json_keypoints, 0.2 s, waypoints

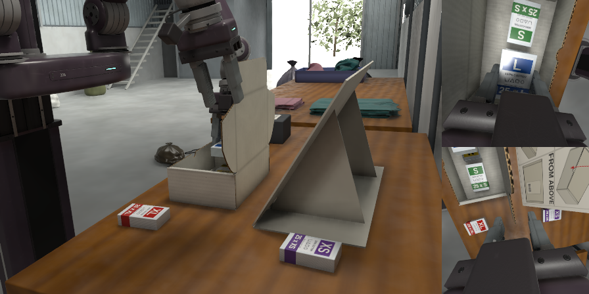R 565 -151 232, 16 20 -97, 99 -1 16, 44. L 487 50 84, 0 -31 -95, -100 0 0, 53. Base. Camera 833 -776 330, -39 88 -27, 92 39 -4
{"right": {"points": [546.4, -174.7, 347.9, 533.9, -151.1, 226.6, 596.7, -151.4, 236.8]}, "left": {"points": [487.6, 87.6, 198.3, 451.0, 49.9, 84.4, 523.9, 50.0, 84.3]}, "base": [0.0, 0.0, 0.000]}

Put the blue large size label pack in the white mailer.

{"right": {"points": [546.5, -174.9, 347.9, 534.0, -151.2, 226.7, 596.7, -151.6, 236.8]}, "left": {"points": [487.0, 86.2, 166.2, 456.4, 48.1, 52.1, 519.4, 48.4, 52.5]}}
